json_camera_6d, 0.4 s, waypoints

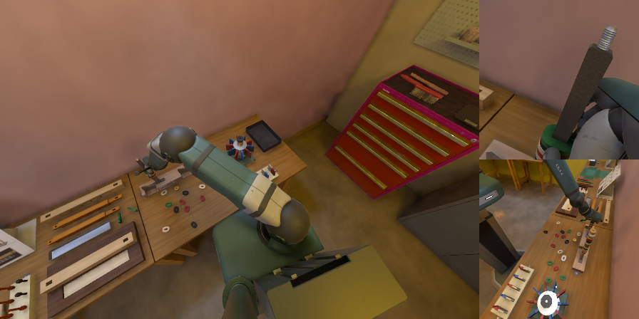R -495 67 910, -36 66 65, -51 -73 46, 16, tips 17 25 106, 18 66 107, 6 44 68. Base. Camera 978, 0 -54 -84
{"arm": {"position": [-0.495, 0.067, 0.910], "rotation": [-0.784, 0.165, -0.598, -0.506, -0.729, 0.462], "gripper": 0.016, "thumb": [0.017, 0.025, 0.106], "index": [0.018, 0.066, 0.107], "middle": [0.006, 0.044, 0.068]}, "base": [0.000, 0.000, 0.000]}

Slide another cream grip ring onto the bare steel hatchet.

{"arm": {"position": [-0.450, 0.076, 0.904], "rotation": [-0.789, 0.197, -0.581, -0.517, -0.724, 0.456], "gripper": 0.029, "thumb": [0.015, 0.016, 0.107], "index": [0.016, 0.078, 0.107], "middle": [0.006, 0.043, 0.072]}, "base": [0.000, 0.000, 0.000]}
